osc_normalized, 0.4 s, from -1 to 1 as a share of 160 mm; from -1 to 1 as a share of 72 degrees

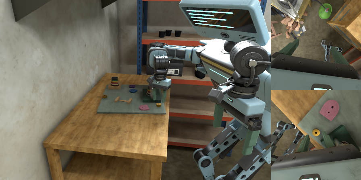R 400 -185 60, 0 0 -100, 70 -72 0, 45. L 429 417 244, 0 0 -100, 0 -100 0, 110. Base. Camera 786 801 575, -23 -89 -40, -97 25 0

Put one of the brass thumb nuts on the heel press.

[-0.003, 0.000, -0.026, 0.000, 0.000, 0.000, 0.19, 0.000, 0.000, 0.000, 0.000, 0.000, 0.000, -1.00, 0.000, 0.000, 0.000]
